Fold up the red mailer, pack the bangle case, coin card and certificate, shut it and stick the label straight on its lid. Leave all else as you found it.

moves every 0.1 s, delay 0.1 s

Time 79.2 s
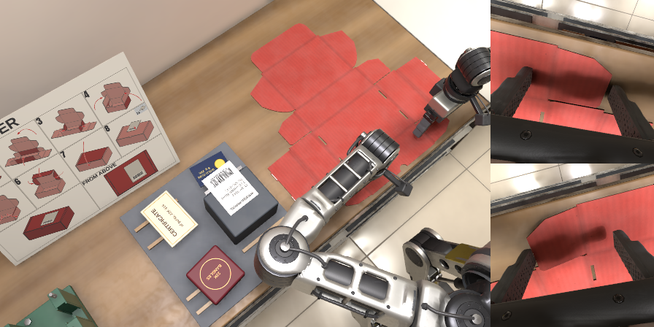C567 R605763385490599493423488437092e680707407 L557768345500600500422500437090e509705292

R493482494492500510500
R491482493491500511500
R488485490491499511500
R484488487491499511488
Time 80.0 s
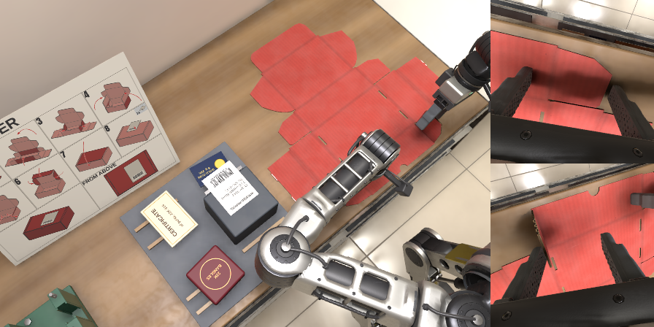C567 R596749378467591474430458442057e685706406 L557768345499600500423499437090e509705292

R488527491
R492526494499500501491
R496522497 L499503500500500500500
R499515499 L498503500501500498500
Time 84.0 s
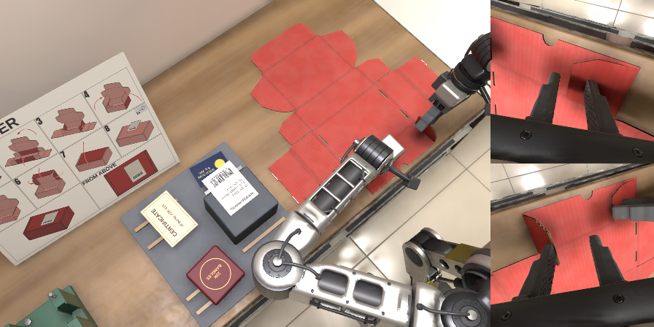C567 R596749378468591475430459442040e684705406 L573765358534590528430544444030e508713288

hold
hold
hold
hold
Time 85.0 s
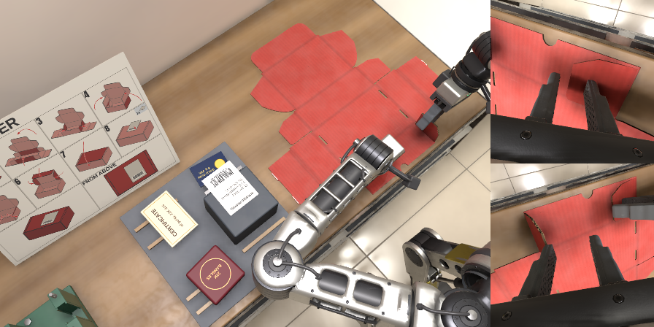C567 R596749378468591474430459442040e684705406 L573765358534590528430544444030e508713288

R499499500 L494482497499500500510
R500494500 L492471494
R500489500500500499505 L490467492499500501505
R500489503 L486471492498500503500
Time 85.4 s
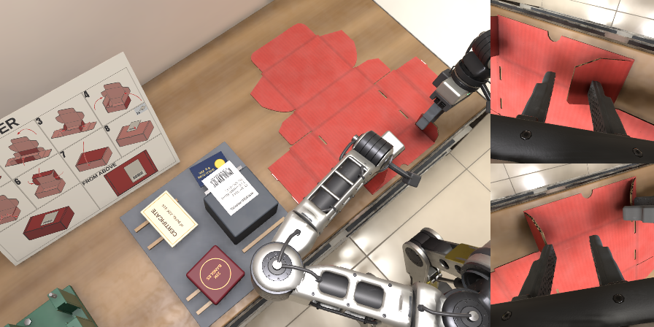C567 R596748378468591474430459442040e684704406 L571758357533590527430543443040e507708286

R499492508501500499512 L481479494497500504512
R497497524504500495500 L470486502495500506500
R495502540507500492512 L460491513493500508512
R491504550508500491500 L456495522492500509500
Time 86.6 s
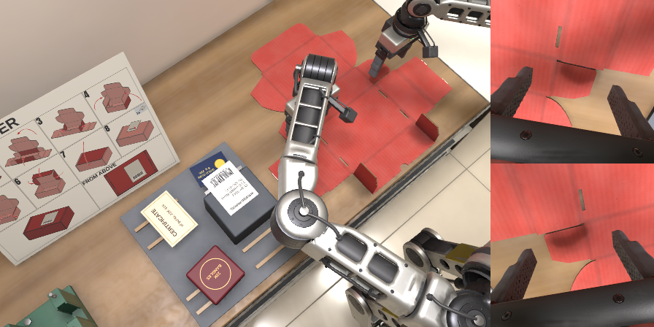C567 R579755421495600495423493436089e651702406 L528755379502600501422502437089e517700308

R497526505 L496526505
R500522501 L500522501
R500516500 L500516500
R499510499 L500511500
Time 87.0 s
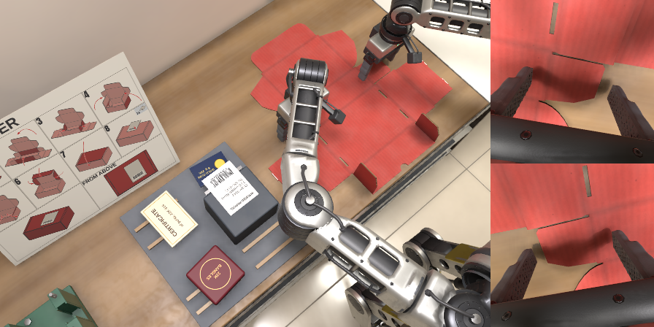C567 R576766425496600497423495436089e647707404 L525766383499600499422498437089e520706312

R500506499 L500506500
R500503500 L500503500
hold
hold
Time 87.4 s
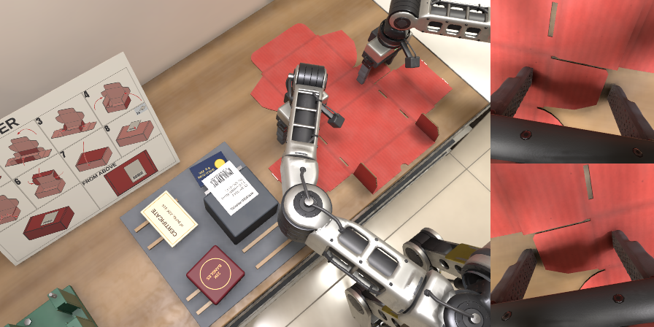C567 R576768425496600497423495436089e647708404 L525768383499600499422499437089e520707311

R498502498 L500504500
R495501497 L500506500
R493501495 L500506500499500501503
R493501495 L500506500499500501503
hold
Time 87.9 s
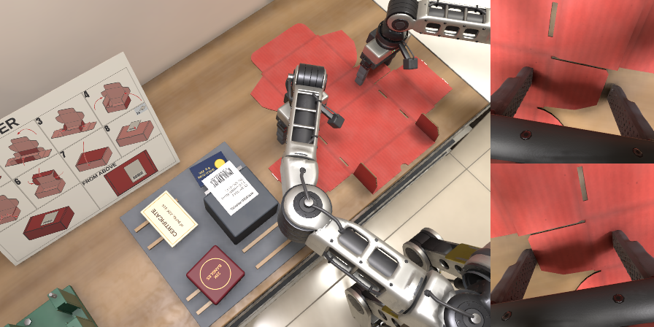C567 R575768424496600497423495436090e646708404 L525768382499600500422499437090e519707311

R496501497
R496499497
R496498497
R496496497
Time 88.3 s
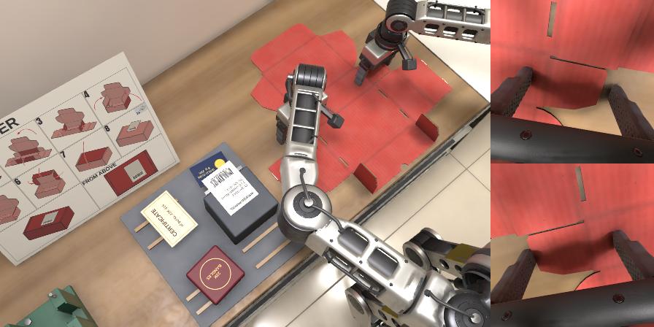C567 R575768424497600498423496436091e645708404 L525768382499600500422499437090e519707311

R496494497498500502500
R496492497497500504500
R495491496496500505500
R494489496495500506500
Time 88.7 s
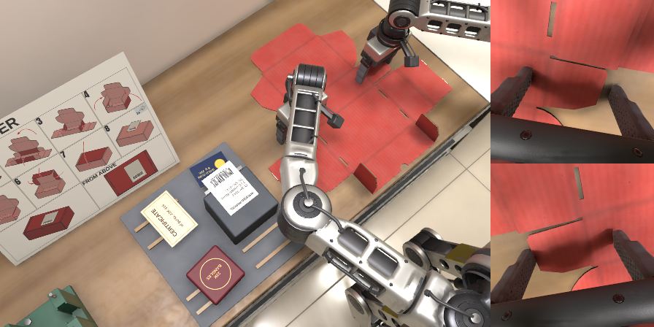C567 R575765424494600496423493437091e646708404 L525768382499600500422499437090e519707311

R494486495494499507500
R493484494493499508500
R491484493492500509500e507496502
R490483492491500511500
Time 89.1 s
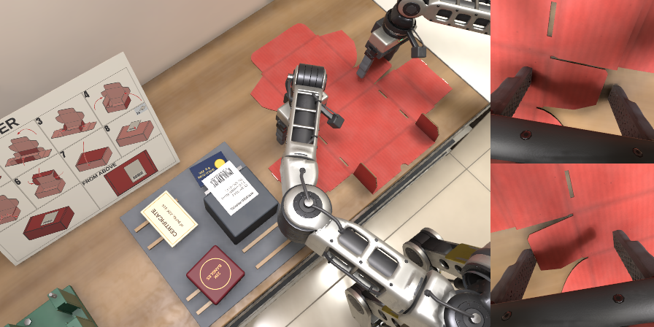C567 R573759423485598488424481438091e649707405 L525768382499600500422499437090e519707311

R488483490491499512500
R484487488490499511500
R481492485491500511485
R479502484493500508500
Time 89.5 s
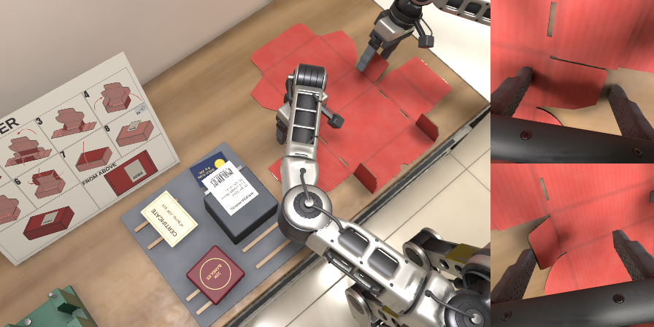C567 R569750419469592476429461442083e652706406 L525768382499600500422499437090e519707311

R480513484496499504473
R483524486
R486526489498500501481
R489525493
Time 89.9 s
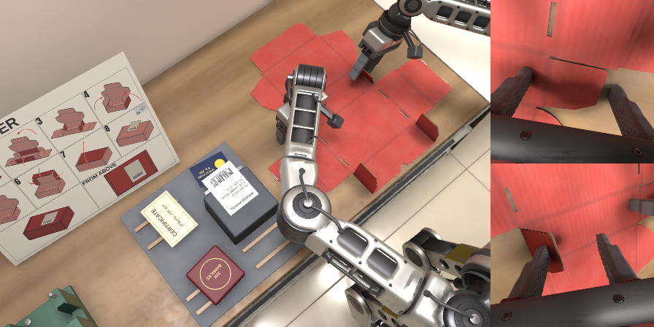C567 R562755413467591473430458442042e649709405 L525768382499600500422499437090e519707311

R493528496500500501494 Le502498503
R497522498 L501504500500499499500
R499511500 L501503501502499497500
R500505501 L503502502502500497500
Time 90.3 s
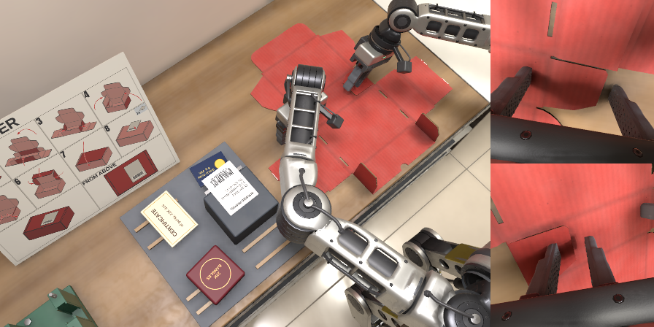C567 R559764411466590473431456442030e647715404 L525769382501600501423501437091e519706311

L506501504502500498500
L507502506
L506502505
hold
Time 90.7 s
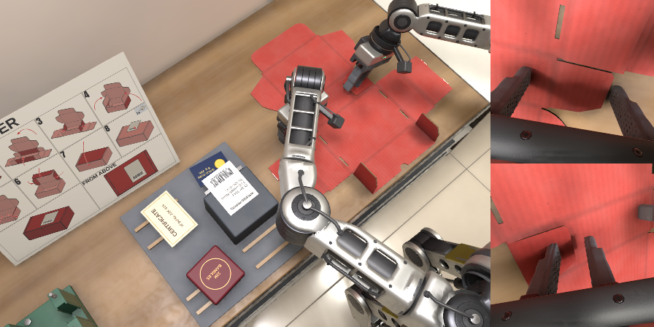C567 R559764411466590473431457442030e647715404 L527769384503600503423504436092e519707310

hold
L501500502
L501498502501500498500
L501495502
L501494502502500498500
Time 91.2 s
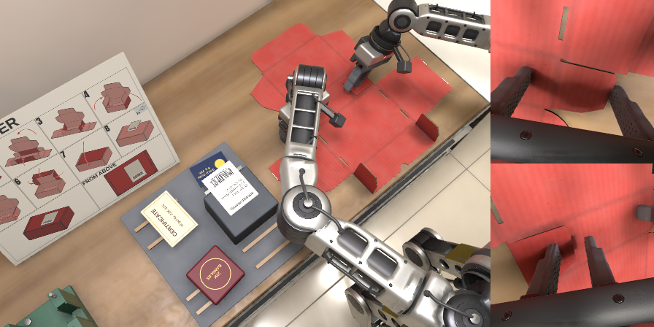C567 R559764411466590473431457442030e647715404 L527768384503600503423505437092e519707311

L502492502503500497500
L502490502503501496500
L503487503504501494500
L504485504506500493500
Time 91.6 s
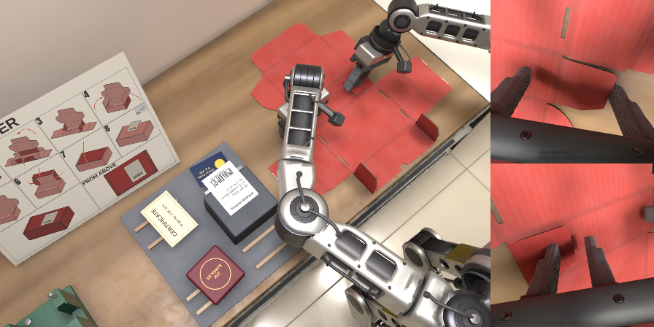C567 R559764411466590473431457442030e647715404 L528764384508599506423510437092e517706308

L505484505507500492500
L507483506507500490500
L509482507508500489500
R499504500499500500500 L511483509509500489500
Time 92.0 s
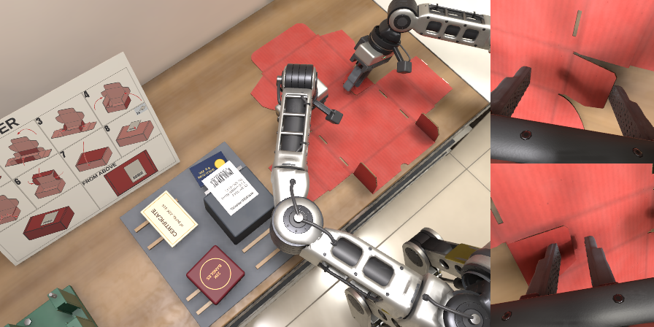C567 R559764411466590473431457442030e647715404 L529758385518597515425523438092e515706305

L515487512508501489500e498501496
L519493515507501490480
L521503517505500493500
L520516516503500496465
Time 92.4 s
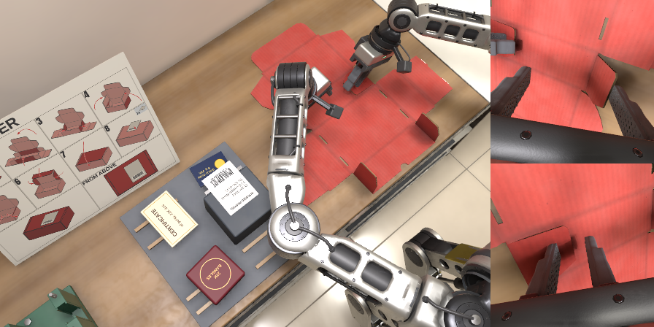C567 R559764411466590473431457443030e646715404 L533750389530592525429540442088e514706304

L517527513
L513527511501500498480
R500504500 L509525508
R500504500500500500505 L505528505
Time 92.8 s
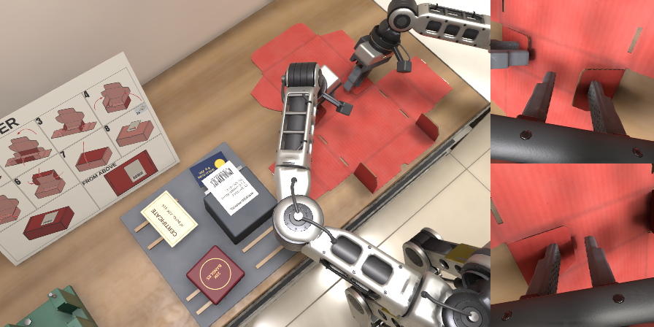C567 R559764411466590472431456443030e647715404 L541758395533590527430543443033e517710308

R501500501 L501521502500500500497
R503496503500500500506 L499509501
R504488504
R504481505e505488502
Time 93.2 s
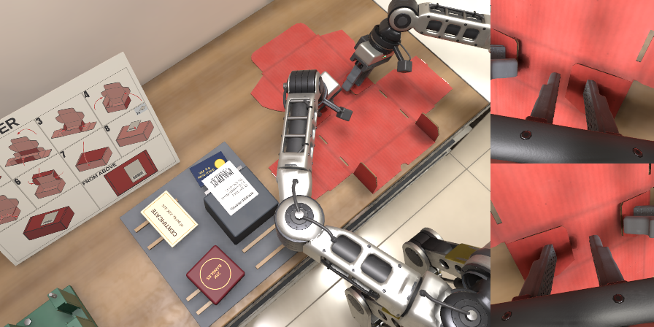C567 R560763411466590473431456442040e647714404 L542765396534590528430544443029e518714309

R505479505500500499500e504484502
R507479506e503487502
R508479507501500498500
R508479508502500498500
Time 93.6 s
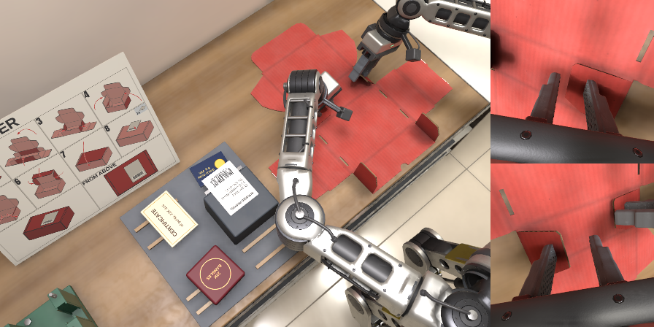C567 R562755413467590473430457443040e649709405 L542765396534590528430543443029e518714309

R505488505
hold
R500501501
hold
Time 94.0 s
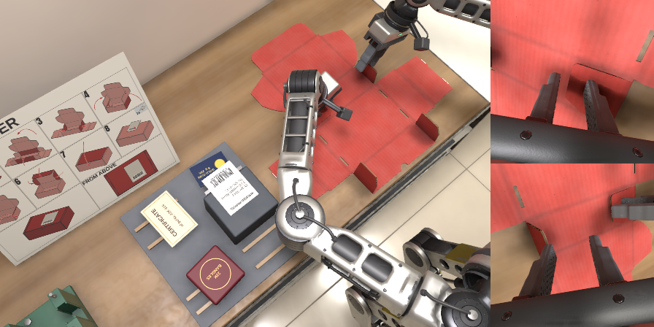C567 R565749415468591475430459442040e650706405 L542765396534590528430543443029e518714309

hold
hold
L497493499500500500510
R499499500 L494481497500500500511
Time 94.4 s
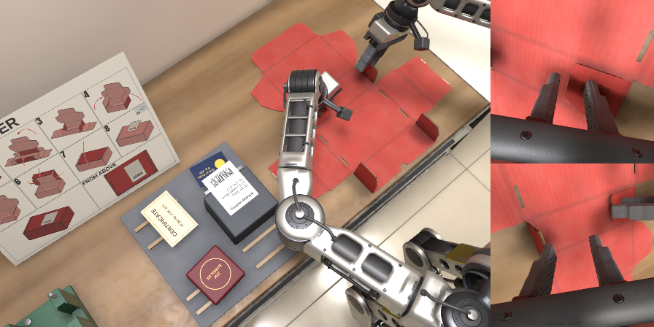C567 R565749415468591475430459442040e650706405 L542765396534590528430543443029e518714309

R500493500 L490471493
R501488500500500500505 L490466491499500501505
R505489501498502500500 L493471492497501504500e497478499
R514492502495506500510 L500480493495501507510
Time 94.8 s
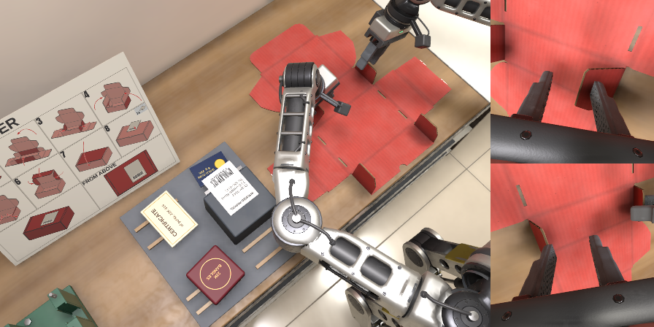C567 R565745415468591474429459442045e650704405 L538752393532591526430542442045e516706307

R535496505488517501500 L514487492491500512500
R552499505481526501510 L525492490487500516510
R547500497477528501500e560509501 L529496491489500514500
R531500486476525500510 L526500491492500510511
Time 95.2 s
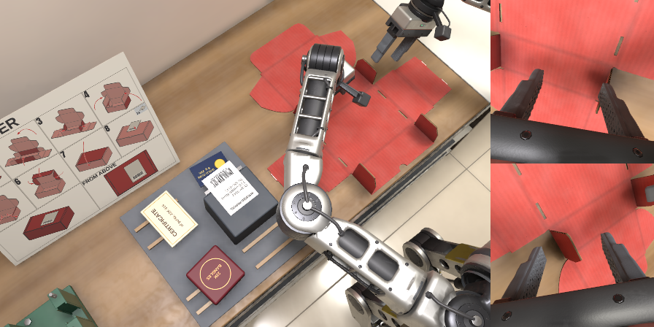C567 R579744417461586468419451468065e666707408 L544747390517598514424522439065e520699312

R518500479472523498500 L523503491494500507500
R513500477469523498511 L524504493496500505510
R510500476466523499500 L525506494496500504500
R508499475464522499510 L524508494497500504510
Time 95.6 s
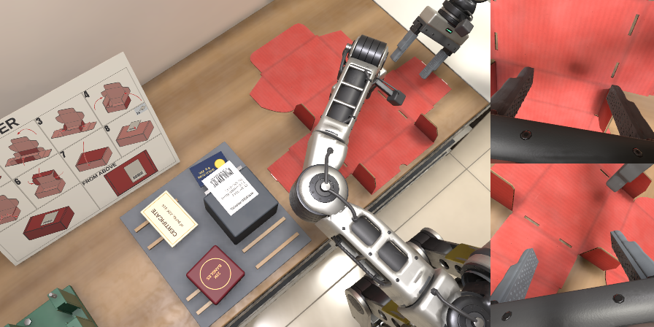C567 R589744410447570452416451521086e683712406 L555748386505600505423507437086e525696317

R507499476465520499500 L522511494497500503500
R507499477468518500510 L519512494498500502510
R507500478473514500500 L515512496498500502500e507500506
R507503478480510500504 L511513497499500502504
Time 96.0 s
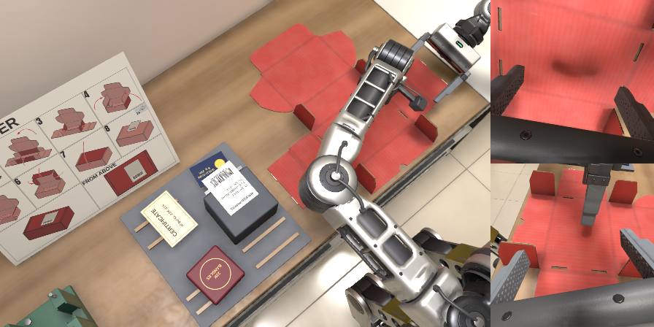C567 R592743399431543442429476566106e696718401 L565752384500600500423500437106e529697321

R507507477488506500500 L507516498
R507510476 L503519499
R506514475499500501500 L500523500
R505517476e508500495 L500526500
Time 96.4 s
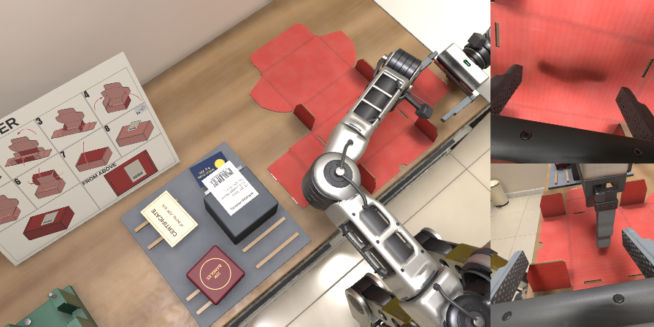C567 R596746389425531442437491577110e704719397 L568759383498600499423498437110e530699323

R503512485500500500500 L500517500
hold
R500501499
hold
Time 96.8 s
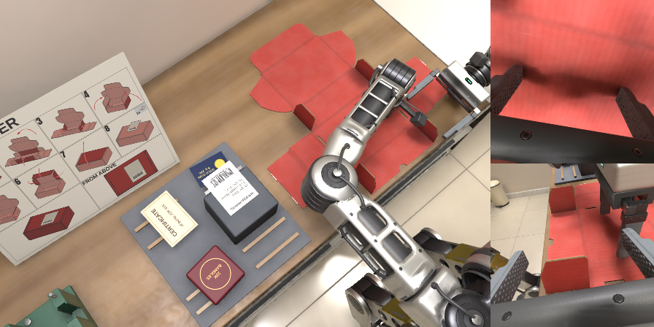C567 R597750382425531442437491577110e707719395 L568766383498600499423498437110e530703323

R500501500 L499501500
R498508500 L498504499
R497516499 L497508499
R497516500 L498510499
R498511501 L500511499
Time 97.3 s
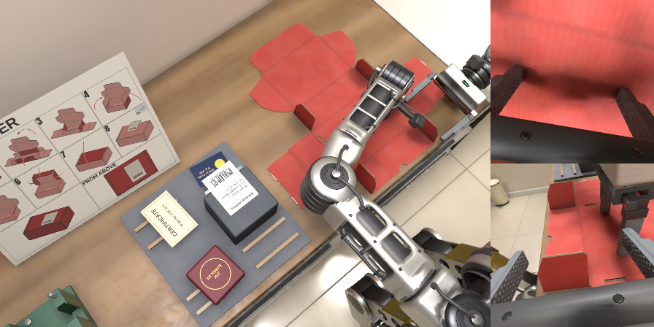C567 R596754382425531442437491577110e706721396 L567768383498600499422498437110e530704323

R498507503 L499512499
R496505505 L499513499498500501500
R494500508 L499514499
R492495511500500501500
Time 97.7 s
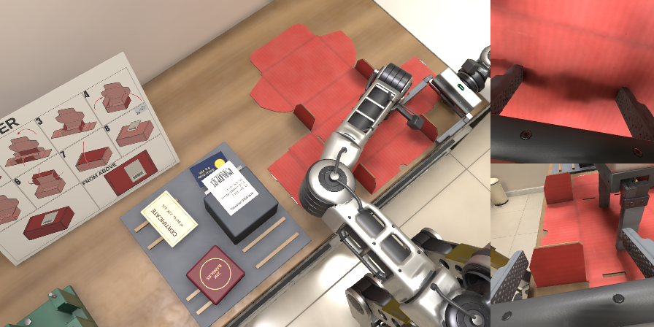C567 R595758383425531442437491577110e704723396 L567768383499600501422500437109e529705322

R489489514500500502500
R486486518501501503500
R485486521502501503500e489505504
R484488522502502503500
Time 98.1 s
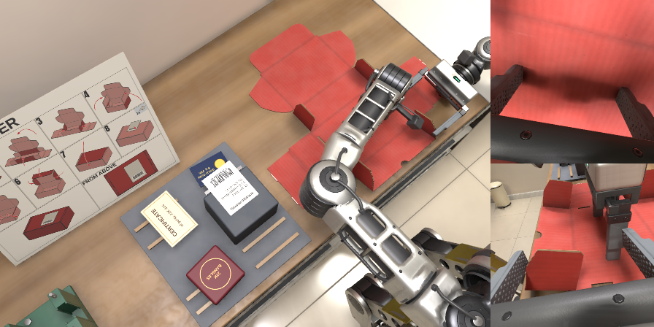C567 R592753386425528440436490576110e700723398 L567768383499600501423500437110e529705322

R483493522502502503500
R482497523502501504500e483511504
R483502522502501504500e482514503
R484506521503501503500e482514502
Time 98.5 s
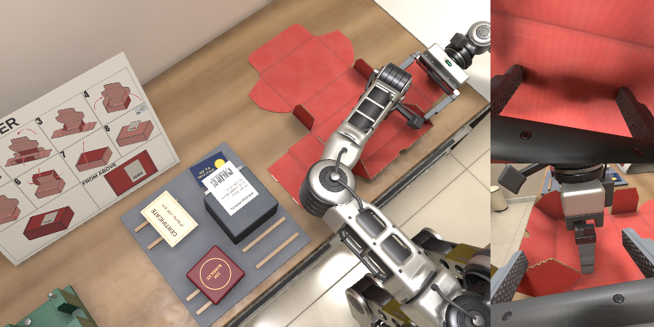C567 R585747394424525440436487576110e692728400 L567768383499600501423500437110e529705322

R485510520503501503500e481514501
R486514518502500503500e481513500
R489515513
R493513509
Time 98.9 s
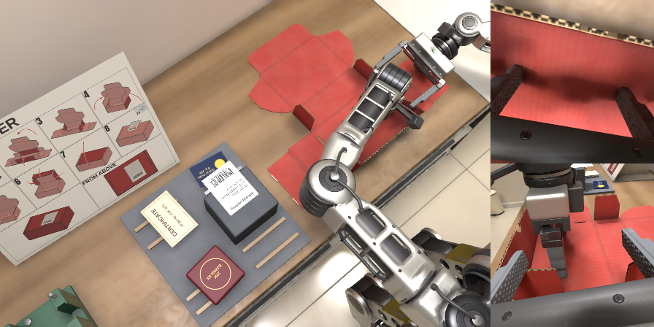C567 R579748401423522440437484576110e685732401 L567768383499600501423500437110e529705322

R494503507500500498500
R492495512498502494500
R486491518496501491500
R482493522494500489500
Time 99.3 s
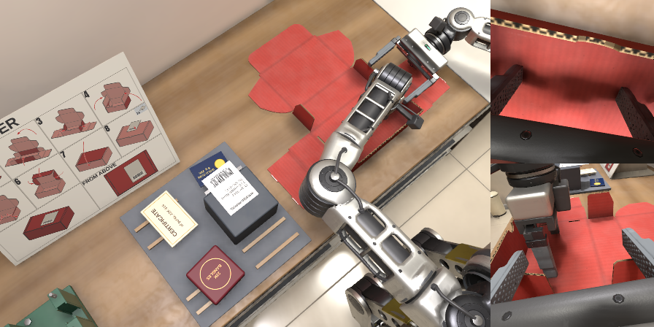C567 R576748405424524440437490577110e680731402 L567768383499600501423500437110e529705322

R482504522494500489500
R486515518494501490500
R493522510495501492500
R498522502495500495500
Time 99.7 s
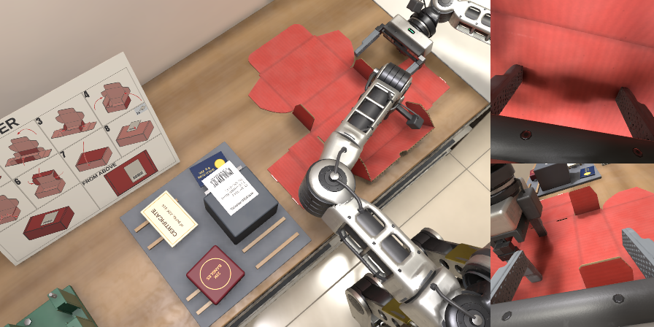C567 R569749413428530438436507577110e666728404 L567768383499600501423500437110e529705322

R504509495495500497500
R508494490495501499500e517506499
R513489486496500499500
R515490483496499499500
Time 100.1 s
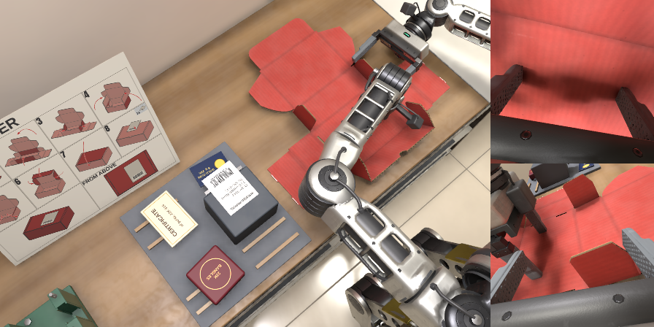C567 R570751411428528436438515577110e669730403 L567768383500600501423500437110e529705322

R515492481495499499500
R516495480495499499500
R516499480495500498500
R516503480495500498500
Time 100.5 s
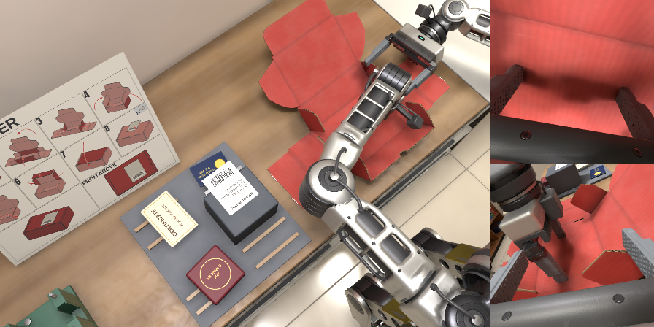C567 R576746405428525435438517576110e677731403 L567768383500600501423500437110e529705322

R516506480495499498500
R516510481494499498500
R513513484494500498500
R510515487495500497500
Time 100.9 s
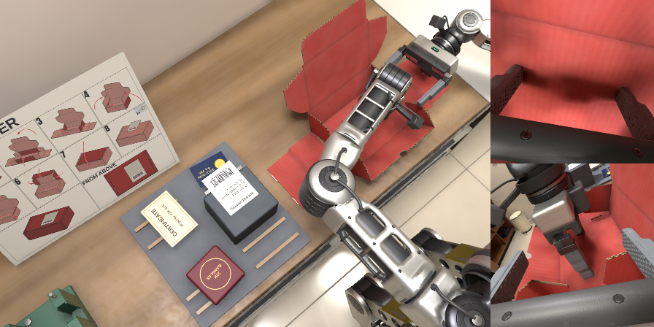C567 R583746397427521435438521576110e687732400 L567768383499600501423500437110e529705322

R506515493496500496500
R502514498496500496500
R500512501497500496500
hold
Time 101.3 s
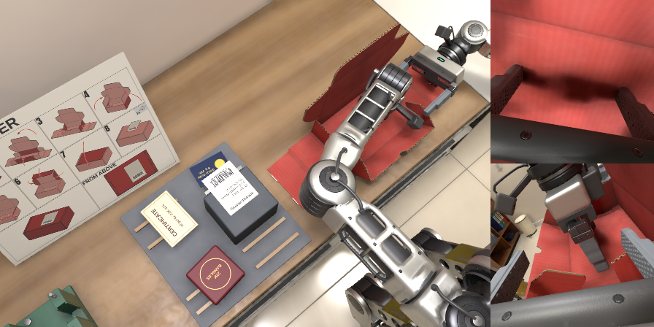C567 R586748393427519434438523575108e690733399 L567768383499600501423500437110e529705322

hold
R500515503503499500500
R500518503509499505500
R499517504507500503500
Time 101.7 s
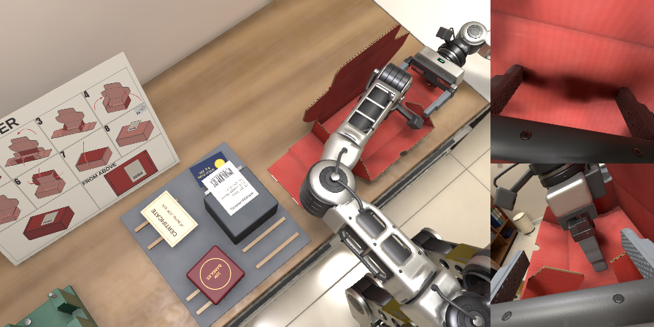C567 R586749393427519434436516575108e690734399 L567768383499600501423500437110e529705322

R498514506502500499500
R496513508499500496500
R494514510498501495489
R493515511
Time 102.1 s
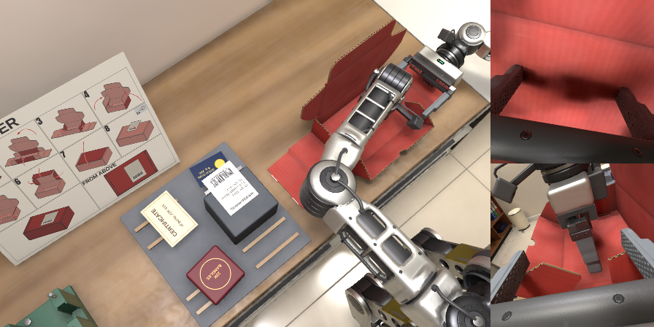C567 R585750393427518434434509575108e690735398 L567768383499600501423500437110e529705322

R495516510499501495485
R495517510e495498502
R496517509502501498490
R495519510506502500500
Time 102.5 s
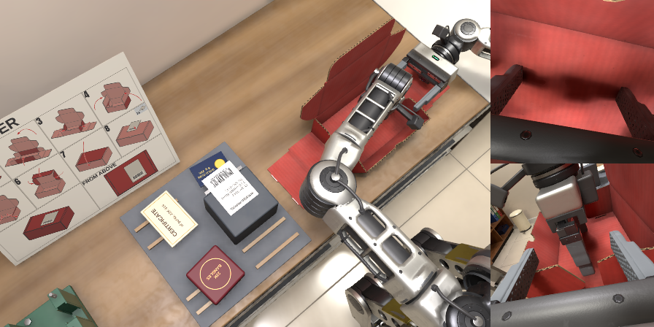C567 R583750396427518434435511575074e686735399 L567768383499600501423500437110e529705322

R496519508508502502490
R497520507507501501500
R498518504506500501491
R498518503504501499500
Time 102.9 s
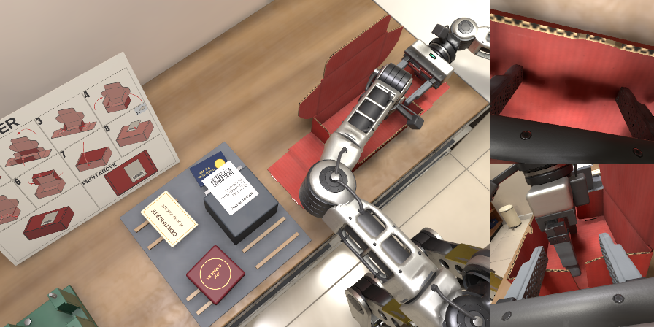C567 R581751398426519436435500576051e685735399 L567768383499600501423500437110e529705322

R498515502502501498492
hold
R499514503502501498494
R499513503
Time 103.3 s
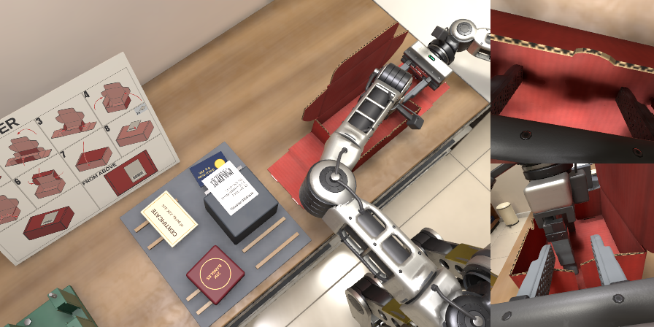C567 R580752398425519436435498576039e685736399 L567768383499600501423500437110e529705322

hold
hold
R499516504 L499498496498500500484
R499519504 L497482494498499500468
R499521503 L493467493500499500500e491479490
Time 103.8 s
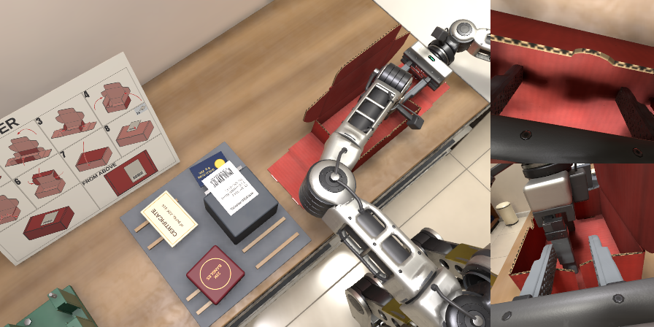C567 R580752398425518436435498576039e684736399 L567768382499600500423499437096e529705322

R499522503 L490463491500500500486e490476488
R499522503502501497500 L486462487
L481464483
L474477477
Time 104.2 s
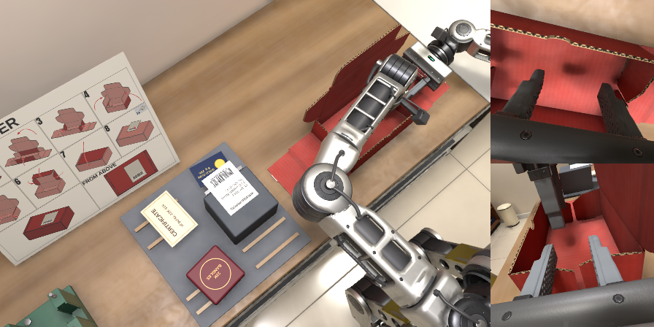C567 R580752398425518436435498576039e684737399 L564752377499600500423500436064e524695316

L467493471499500499505
L459501466
L454505464499500500510e474503452
L454510469500500499500e479505453
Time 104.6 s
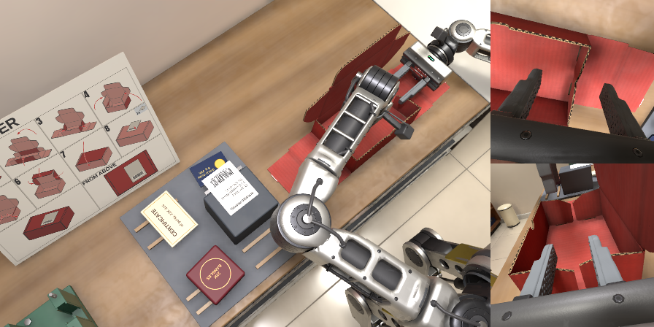C567 R580752398425517436435498576039e684737399 L550745363500600501423500436069e514694301

L455516477501500498510e484510458
L458526486501500498500e489514467
L463534493501500497500
L477535498
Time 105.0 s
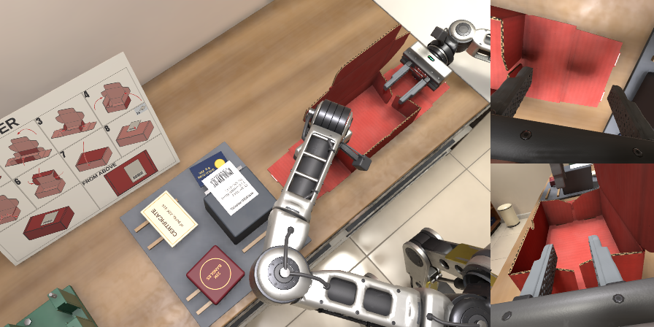C567 R580752398425518436435498576039e684737399 L529754351503600503423504436089e506700280

L491532501
L498526503
L499520503
L499514502
